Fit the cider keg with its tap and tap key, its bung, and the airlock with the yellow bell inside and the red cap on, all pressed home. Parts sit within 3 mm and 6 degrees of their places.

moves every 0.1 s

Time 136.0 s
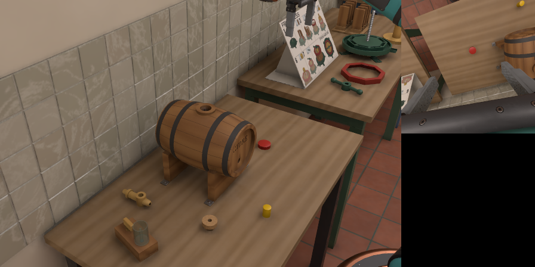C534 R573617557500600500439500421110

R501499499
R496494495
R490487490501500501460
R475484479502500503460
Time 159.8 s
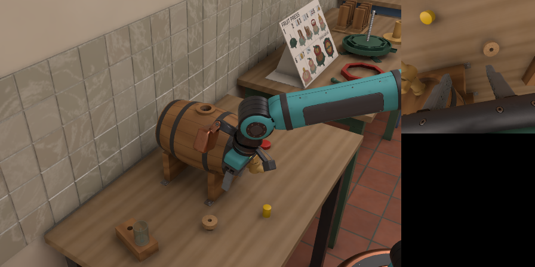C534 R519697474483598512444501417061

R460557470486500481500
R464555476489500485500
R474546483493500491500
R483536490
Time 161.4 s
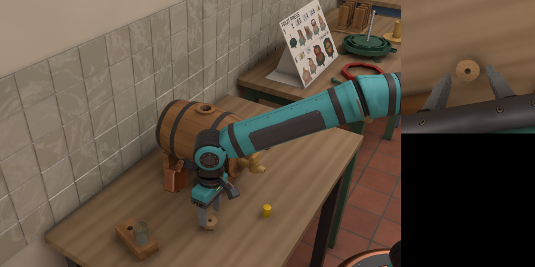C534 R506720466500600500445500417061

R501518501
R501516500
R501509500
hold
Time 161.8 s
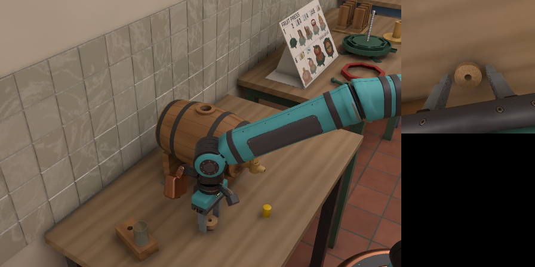C534 R506725466500600500445500417061

hold
R501499500500500500460
R501499500500500500460
R501499500500500500460
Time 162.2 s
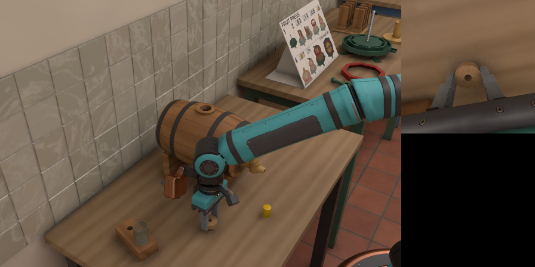C534 R506725466500600500445500417042

R501499500500500500490
R501499500500500500490
R501499500500500500490
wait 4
R501486503
R500472506
R498451513
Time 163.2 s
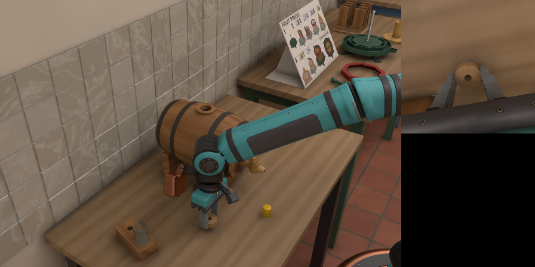C534 R506722467500600500445500417042

R497436519
R497426525
R498421529
R499421532
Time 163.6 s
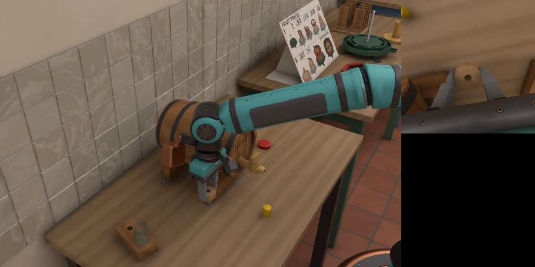C534 R505700474500600500445500417042

R499421535
R501423538
R502425542
R504429547
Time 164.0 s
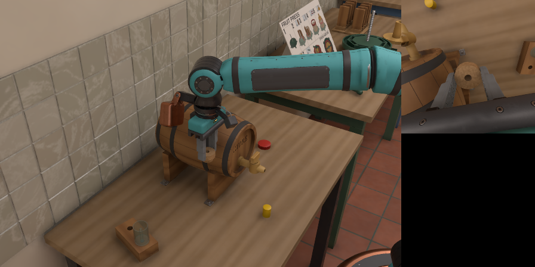C534 R504675486500600500445500417042

R504434553
R503444562
R501457569
R498476572
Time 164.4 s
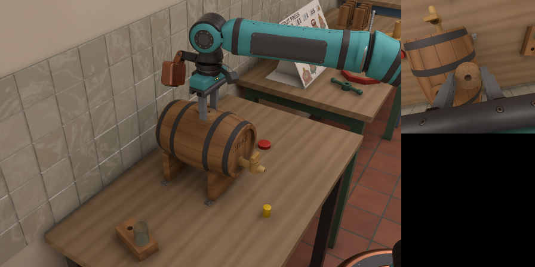C534 R505655504500600500445499417042

R496494568
R496509552
R498517534
R499514517
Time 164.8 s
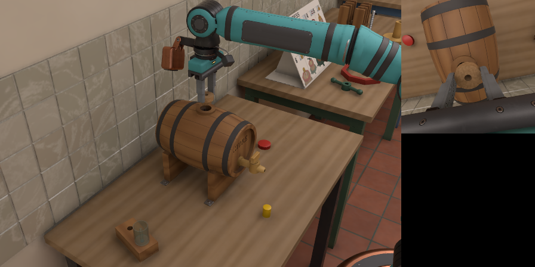C534 R504656523500600499445500417042

R500508507
hold
hold
hold
R501502500
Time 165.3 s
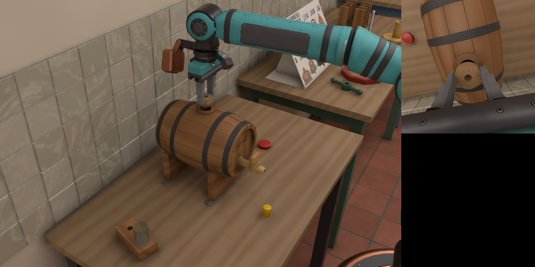C534 R503658525500600500445500417042

R501505501
R501508501
R501509500
R501510500
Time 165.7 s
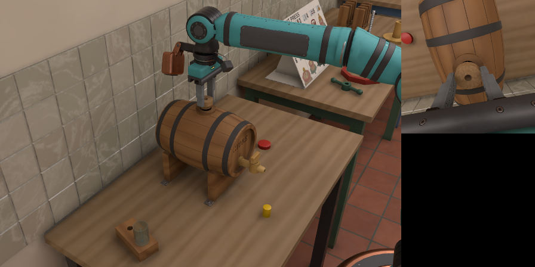C534 R503661525500600500445500417042

R501510500
R501511500
R501510500
R501507500
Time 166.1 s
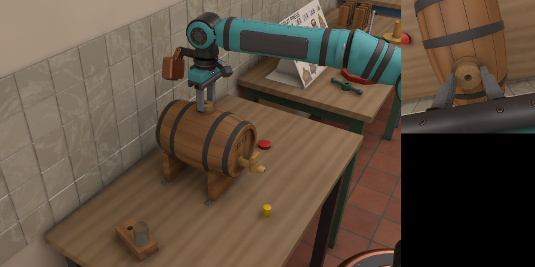C534 R503664525500600500445500417042

hold
hold
R501502500
R501499500500500500510
hold
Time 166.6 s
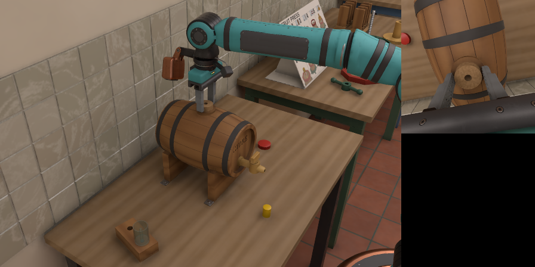C534 R503664525500600500445500417052

R502498500
hold
R502496500
R501491500
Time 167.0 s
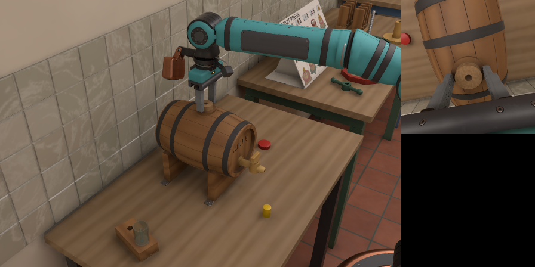C534 R504664525500600500445500417052

R500486500
R501486500
hold
hold
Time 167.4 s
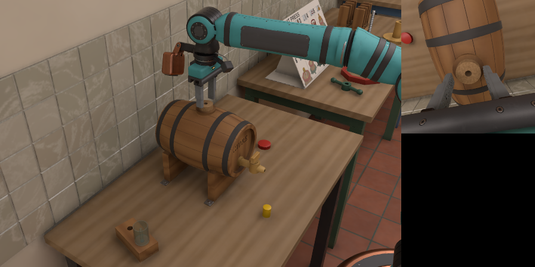C534 R503660525500600500445500417052

R501498500
hold
hold
R501498500500500500472
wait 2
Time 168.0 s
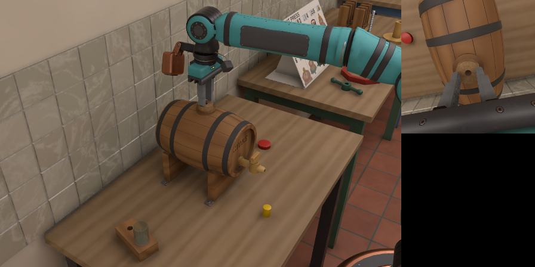C534 R503660525500600500445500417023

hold
R502501499
R502504499
R501508500
